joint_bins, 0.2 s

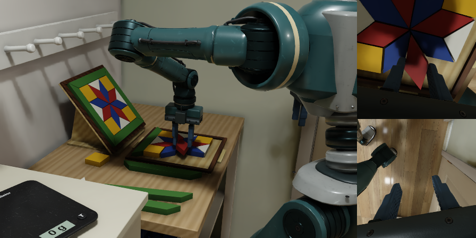R joints 20 53 -37 135 57 -105 -4, 301 -229 110, 0 1 -100, 88 -47 0, 52. L joints 88 37 -117 103 81 -63 21, 420 160 55, 0 0 -100, -75 -66 0, 37. Torso joints 389. Base. Camera -564 813 567, 79 -51 -35, -53 -85 4

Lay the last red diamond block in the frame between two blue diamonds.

128 128 128 128 128 128 128 120 126 127 128 127 127 129 128 78 128 128 128 128
